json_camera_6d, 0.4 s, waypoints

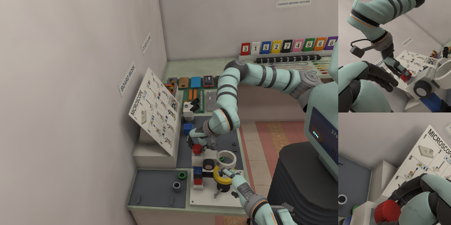R 107 134 798, 10 77 63, -80 -31 51, 29, tips 12 18 104, 18 60 105, 3 60 105. L 190 225 668, -21 28 94, 43 89 -17, 54, tips 12 -6 105, 17 -73 105, 3 -73 105. Base. Camera 1681, -12 -78 -62
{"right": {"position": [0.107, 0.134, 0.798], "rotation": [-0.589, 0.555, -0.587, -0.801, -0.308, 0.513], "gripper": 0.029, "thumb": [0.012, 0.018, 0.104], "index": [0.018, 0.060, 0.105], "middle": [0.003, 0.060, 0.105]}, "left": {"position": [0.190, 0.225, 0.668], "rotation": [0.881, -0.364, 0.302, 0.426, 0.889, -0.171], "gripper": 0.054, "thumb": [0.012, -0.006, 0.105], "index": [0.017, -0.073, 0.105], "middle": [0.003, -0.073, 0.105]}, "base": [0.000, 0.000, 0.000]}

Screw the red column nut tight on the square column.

{"right": {"position": [0.106, 0.133, 0.798], "rotation": [-0.726, 0.486, -0.487, -0.680, -0.402, 0.613], "gripper": 0.015, "thumb": [0.015, 0.022, 0.104], "index": [0.017, 0.056, 0.105], "middle": [0.003, 0.059, 0.105]}, "left": {"position": [0.190, 0.225, 0.668], "rotation": [0.881, -0.364, 0.301, 0.426, 0.888, -0.172], "gripper": 0.054, "thumb": [0.013, -0.006, 0.105], "index": [0.017, -0.073, 0.105], "middle": [0.003, -0.072, 0.105]}, "base": [0.000, 0.000, 0.000]}
